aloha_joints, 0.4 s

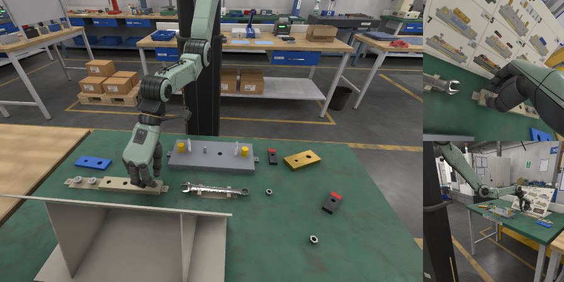R joints 41 31 64 -2 -58 4, 626 -454 905, 0 0 -100, 71 -70 0, 20, tips 20 36 149, 31 74 150, 8 76 150, -13 48 80. Torso joints 754. Base. Camera 1065 -453 1367, -71 32 -62, 41 91 0
[0.711, 0.544, 1.119, -0.041, -1.017, 0.075, 0.17, 0.020, 0.036, 0.149, 0.031, 0.074, 0.150, 0.008, 0.076, 0.150, -0.013, 0.048, 0.080, 0.754, 0.000, 0.000, 0.000]

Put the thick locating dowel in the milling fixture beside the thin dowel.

[0.712, 0.546, 1.080, -0.041, -0.980, 0.076, 0.03, 0.020, 0.043, 0.149, 0.031, 0.063, 0.151, 0.008, 0.067, 0.150, -0.013, 0.048, 0.080, 0.754, 0.000, 0.000, 0.000]
